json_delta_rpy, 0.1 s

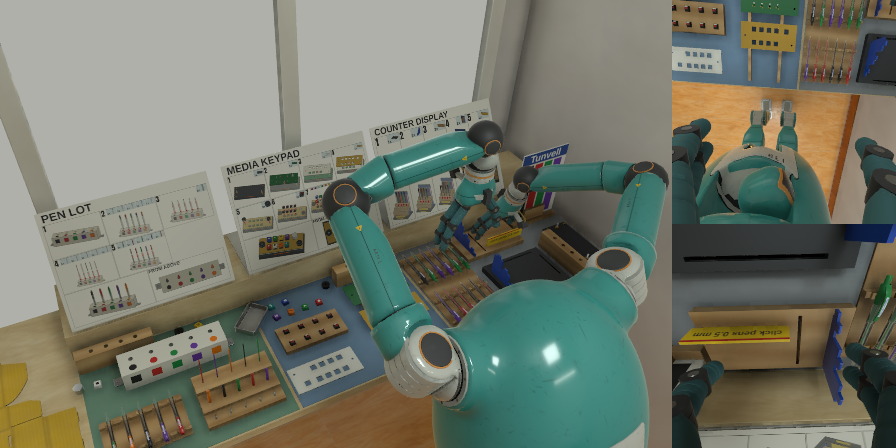R 560 -394 90, 35 1 -94, -1 100 1, 111, tips 0 -65 146, 12 64 147, -12 63 147. L 299 -57 392, 0 0 -100, 0 -100 0, 126, tips 0 75 145, 12 -74 147, -12 -74 147. Base. Camera -497 682 1259, 69 -36 -63, -46 -89 0

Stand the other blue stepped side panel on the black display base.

{"right": {"position": {"x": 8.9, "y": 16.3, "z": 2.6}, "rotation": {"roll": -0.5, "pitch": 4.9, "yaw": -0.4}, "grip": 0.76, "thumb": {"thumb_x": 0.0, "thumb_y": 2.5, "thumb_z": 0.9}, "index": {"index_x": 0.0, "index_y": -4.5, "index_z": 0.9}, "middle": {"middle_x": 0.0, "middle_y": -4.8, "middle_z": 0.9}}}
